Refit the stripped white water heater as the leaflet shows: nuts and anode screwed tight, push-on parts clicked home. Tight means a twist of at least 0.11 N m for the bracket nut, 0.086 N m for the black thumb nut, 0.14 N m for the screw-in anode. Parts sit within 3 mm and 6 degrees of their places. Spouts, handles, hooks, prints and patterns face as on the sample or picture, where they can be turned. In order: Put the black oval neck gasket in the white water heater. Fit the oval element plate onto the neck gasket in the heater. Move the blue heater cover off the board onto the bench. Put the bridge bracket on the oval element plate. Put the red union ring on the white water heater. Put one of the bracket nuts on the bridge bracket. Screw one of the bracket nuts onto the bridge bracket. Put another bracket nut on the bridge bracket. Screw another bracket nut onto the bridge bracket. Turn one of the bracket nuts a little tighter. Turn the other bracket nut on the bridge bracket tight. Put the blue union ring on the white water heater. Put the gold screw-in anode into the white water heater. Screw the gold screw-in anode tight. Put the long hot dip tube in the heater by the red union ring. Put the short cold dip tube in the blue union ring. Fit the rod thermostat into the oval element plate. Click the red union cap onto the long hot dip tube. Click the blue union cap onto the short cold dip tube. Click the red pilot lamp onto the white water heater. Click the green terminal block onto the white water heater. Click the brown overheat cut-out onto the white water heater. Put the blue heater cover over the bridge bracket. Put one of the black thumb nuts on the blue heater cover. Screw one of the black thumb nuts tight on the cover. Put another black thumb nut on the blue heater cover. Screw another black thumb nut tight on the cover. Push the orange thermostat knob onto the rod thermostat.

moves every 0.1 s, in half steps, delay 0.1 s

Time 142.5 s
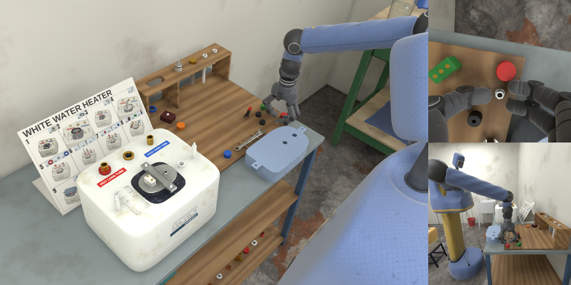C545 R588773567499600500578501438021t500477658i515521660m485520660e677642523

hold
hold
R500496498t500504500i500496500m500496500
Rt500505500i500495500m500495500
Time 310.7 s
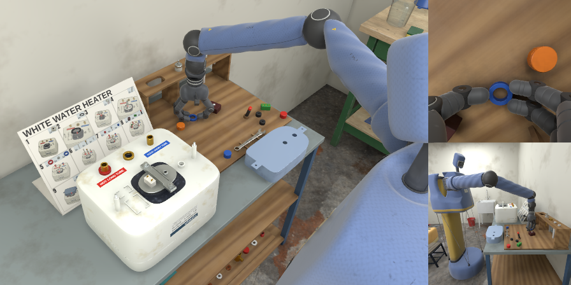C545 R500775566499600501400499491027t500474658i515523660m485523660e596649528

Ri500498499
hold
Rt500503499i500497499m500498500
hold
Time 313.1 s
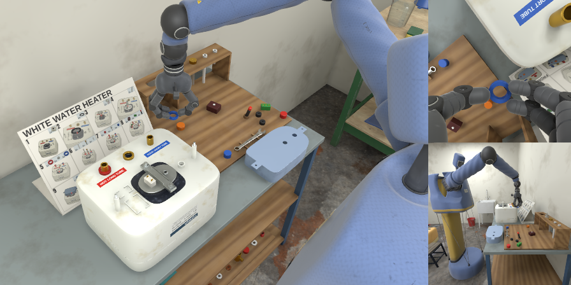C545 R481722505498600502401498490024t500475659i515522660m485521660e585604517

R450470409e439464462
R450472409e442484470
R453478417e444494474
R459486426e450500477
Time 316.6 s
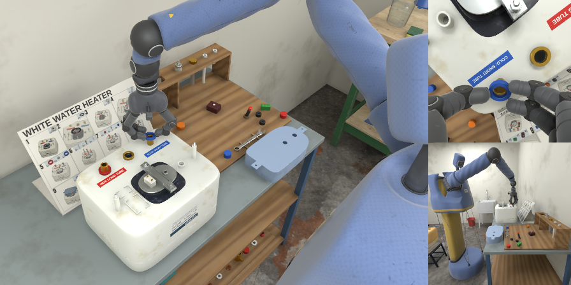C545 R467720481500600501401500490022t500476659i515521660m485519659e567600507

R498498496i500495499
R498498494t500503499i500496499m500499500
Rt500502499
R500498494
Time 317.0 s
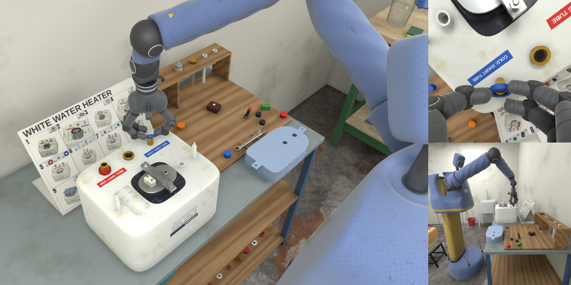C545 R467720481500600501400500490019t500477658i515520660m485518659e566600507

R502498496t500503499
R504498498
Rt500501499i500499499m500501500
R502498500i500498499
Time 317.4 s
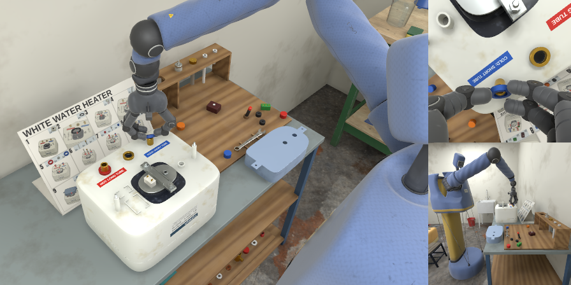C545 R467720480500600501400500490019t500478658i515520660m485518659e567600507

hold
R500498498t500501500i500497499m500499500
Ri500496499
Rt500502499
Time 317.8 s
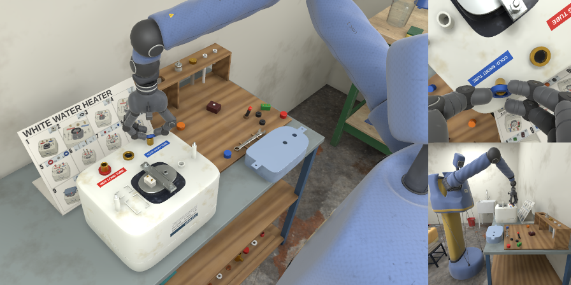C545 R467720481500600501401500490019t500478658i515521660m485518659e567600507

R500500498
Rt500504499i500495498m500498500
hold
R500504498
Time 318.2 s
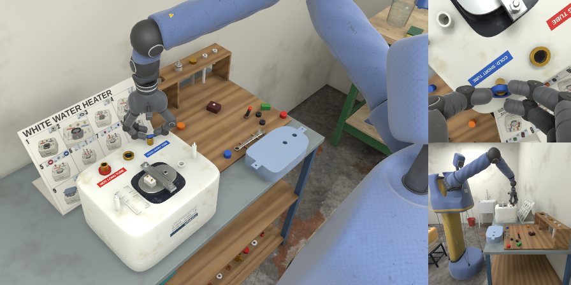C545 R467720481500600501401500490018t500478658i515521660m485517659e567600507

R500508496
R500498498
hold
R498496498
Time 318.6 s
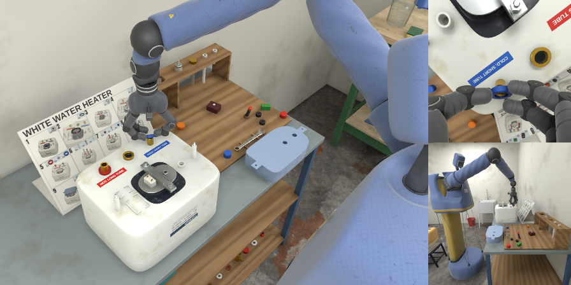C545 R467720481500600501400500490017t500479658i515520660m485516659e567600507

R500498496i500494499m500499500
Rt500504498
hold
R500498496
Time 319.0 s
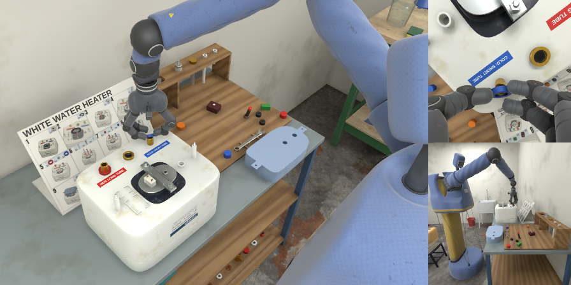C545 R467720481500600501400500490016t500479658i515520661m485515659e567600507

R500492496
R500484498t500502499
Rt500502500i500497499m500499500
Rt500502500m500498500
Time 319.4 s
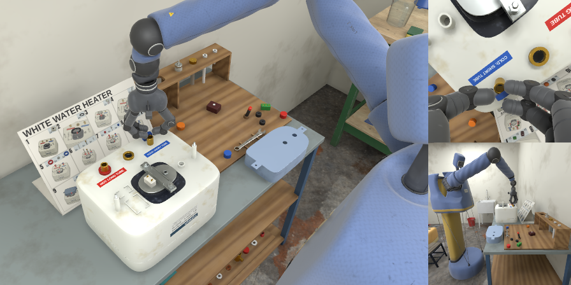C545 R467718481500600501401500490010t500482657i515515659m485515659e567599507

Rt500503502i500496501m500497501
Rt500503502m500497501
Rt500503501i500496501m500496501
Rt500504500i500495500m500496500
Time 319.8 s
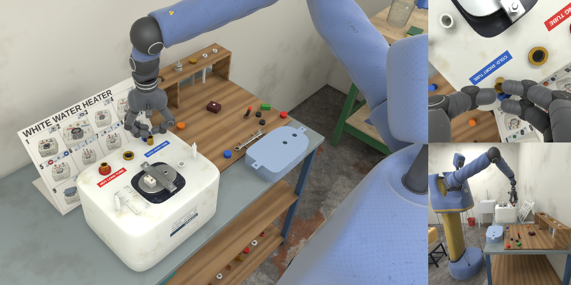C545 R467718481500600501401500490005t500485658i515512660m485512660e567599507

Rt500504500m500495500
R500488496t500504500
R500476498t500504500
R498478500500492500500t500499501i500504501m500503501
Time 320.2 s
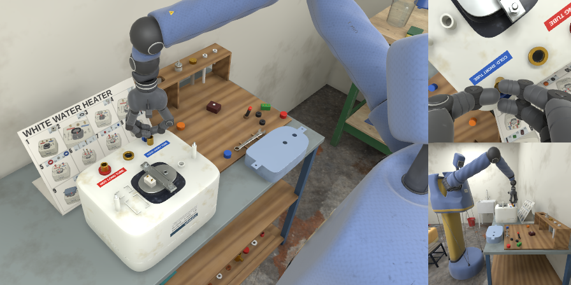C545 R467717481500600501401500490000t500489658i515507660m485507660e567599507

R494488502498480498500t500486502i500515501m500515501
R490496503496470498500t500476500i500524500m500524500
R488498505496466498500t500477500i500523499m500523499
R490498507496464496500e483492487
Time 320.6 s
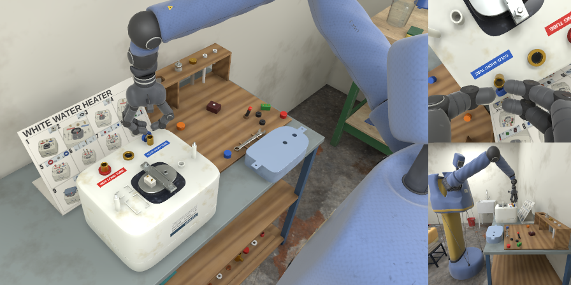C545 R466715481501600499403501477018t500478660i515519661m485519661e567597506

R490496505496462496500i500507500m500507500
R490496505496462498500
R490498505496464498500
R490498505496468498500t500500499
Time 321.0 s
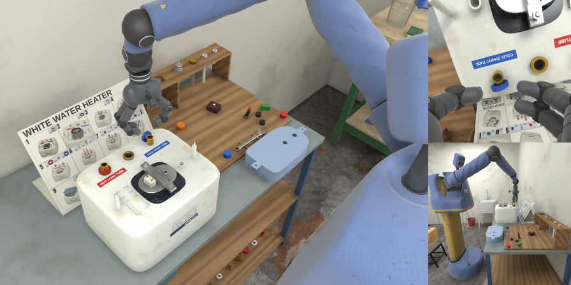C545 R464715484504600496415501448047t500464659i515534660m485534660e563595503

R490498503498472498500
R494498502500480498500
R498496498500492500500
hold
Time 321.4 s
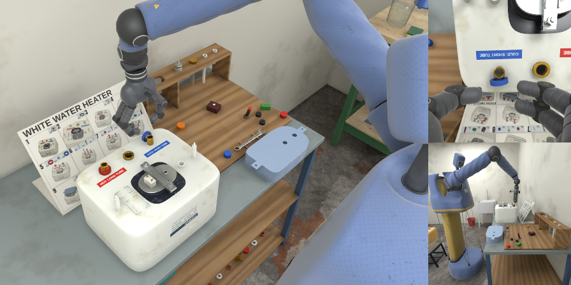C545 R462715485506600495425502434047t500464658i515534660m485534660e561594501

hold
R502512498500506500500e492510501
R502526498500510498500
R504530496500510498500
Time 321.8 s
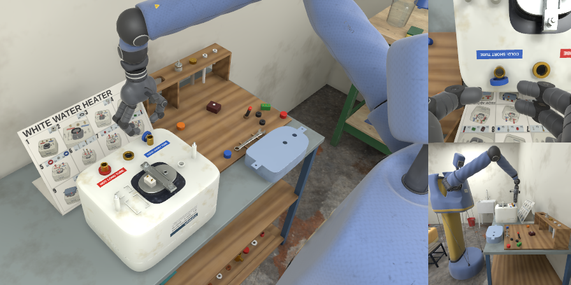C545 R463717485506600495424501436047t500464658i515534660m485534660e560596501

R502526496500506500500
R502524496
R502522496
R502520496
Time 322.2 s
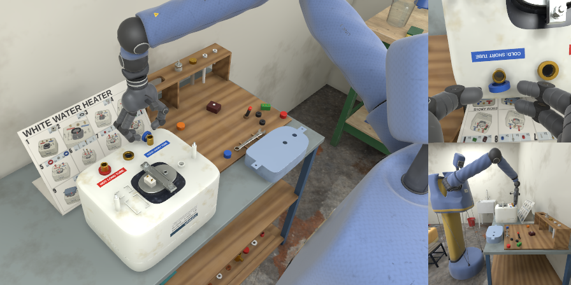C545 R463722485506600495421501438047t500464658i515534660m485534660e560599503

R502518496
R502510496
hold
hold
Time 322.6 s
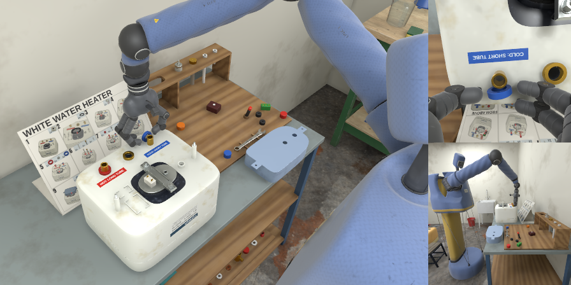C545 R463726484506600495421501438047t500464658i515534660m485534660e560602504

Rt500504500i500496500m500496500
Ri500495500m500495500
Ri500495500m500495500
Rt500506500i500495500m500495500
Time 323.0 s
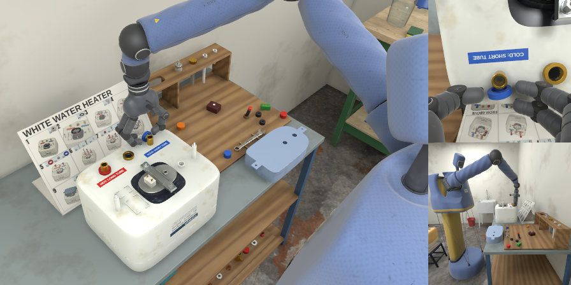C545 R463726484506600495421501438040t500468658i515530660m485530660e560601504

Ri500495500m500495500
Ri500495500m500495500
Rt500503500i500495500m500495500
Ri500495500m500495500
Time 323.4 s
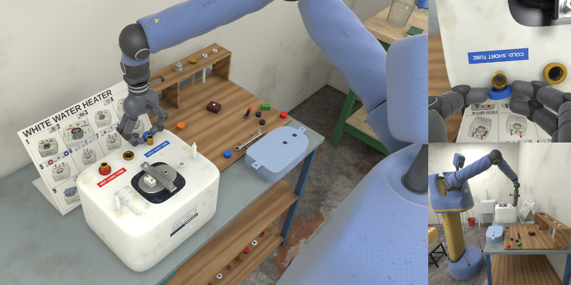C545 R463726484506600495421501438030t500472658i515525660m485525660e560601504

Rt500498500i500501500m500495500
Ri500501500m500495500
Rm500495500
Rm500495500
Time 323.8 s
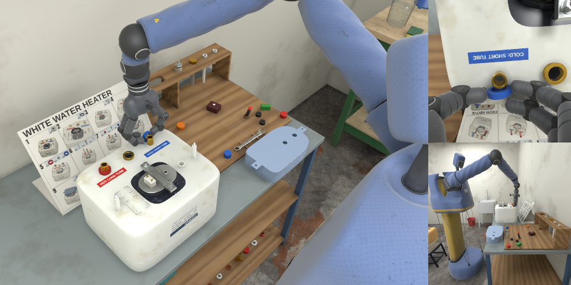C545 R463726484506600495421501438028t500471659i515525660m485519660e560601504

Rm500495500
Rm500495500
Rm500495500
Rm500495500
